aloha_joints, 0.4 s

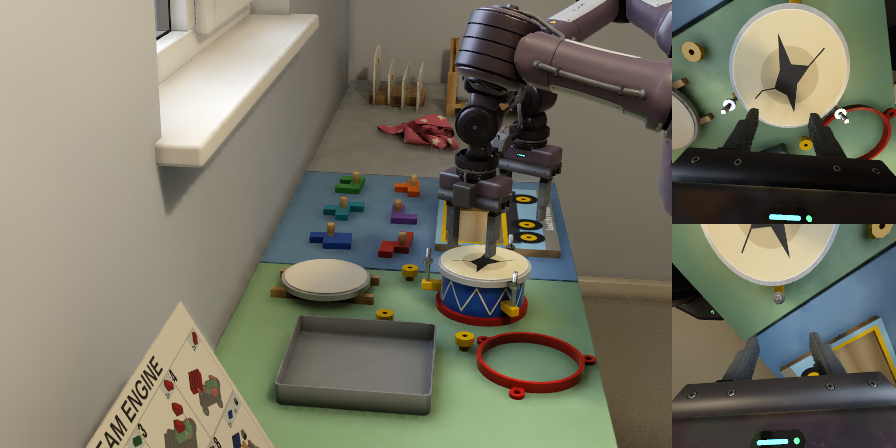R joints 112 67 -121 133 -76 -1 86, 341 -256 135, 0 0 -100, 92 -38 0, 60. L joints 102 -5 -110 88 -69 13 70, 411 -89 127, 0 0 -100, -92 39 0, 59. Torso joints 686. Base. Camera 263 1425 745, 23 -90 -36, -97 -25 1
[1.785, -0.080, -1.919, 1.537, -1.211, 0.225, 1.225, 0.54, 1.960, 1.163, -2.116, 2.319, -1.335, -0.018, 1.506, 0.55, 0.686, 0.000, 0.000, 0.000]

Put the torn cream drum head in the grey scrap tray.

[1.785, -0.087, -1.919, 1.532, -1.213, 0.226, 1.227, 0.54, 1.961, 1.172, -2.118, 2.320, -1.336, -0.020, 1.498, 0.55, 0.686, -0.001, 0.000, 0.122]
